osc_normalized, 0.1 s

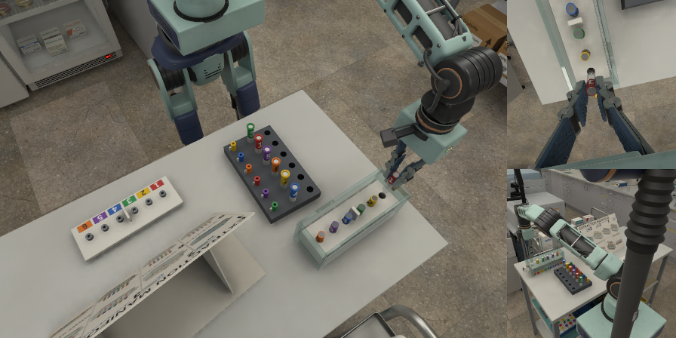R 692 100 154, 0 0 -100, -100 -2 0, 14. Base. Camera 839 -354 792, -43 28 -86, 54 84 0

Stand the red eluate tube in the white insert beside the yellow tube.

[0.000, -0.001, -0.082, 0.000, 0.000, 0.000, 0.85, 0.000, 0.000, 0.000]
